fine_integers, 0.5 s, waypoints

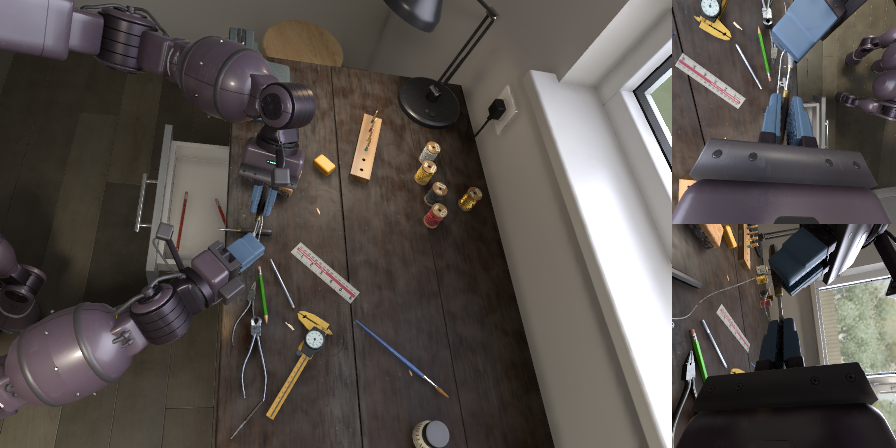R 769 151 905, 54 84 0, 0 0 100, 5. L 764 229 918, 2 -54 -84, -100 -3 0, 11. Camera 797 -232 1639, 11 54 -83, 95 18 25
76930,15098,90505,5535,18994,18944,468,76448,22921,91809,19344,-18736,5655,1143

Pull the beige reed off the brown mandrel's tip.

77028,13232,90504,5562,18980,18959,424,76462,23019,91797,19377,-18755,5643,41
